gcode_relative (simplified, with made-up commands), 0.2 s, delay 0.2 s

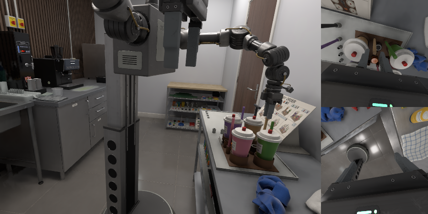R 372 -513 460, 0 0 -100, 0 -100 0, 110. L 637 159 213, 0 0 -100, 25 -97 0, 30. Base. Camera 462 -822 463, -37 89 -27, 92 39 5

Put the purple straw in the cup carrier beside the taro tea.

T2 G91 G1 X-19.9 Y36.5 Z4.6
